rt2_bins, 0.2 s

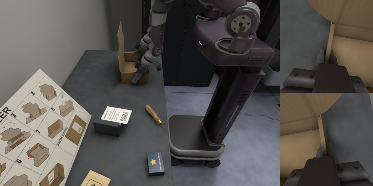R 489 -187 26, 52 3 -85, 6 -100 0, 13. L 474 60 27, 52 11 -85, 6 -99 -9, 17. Base. Camera 406 834 604, 3 -75 -66, -100 -4 0

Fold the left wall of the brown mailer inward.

0 128 128 128 128 128 128 238 127 128 124 126 127 127 223 128 128 128
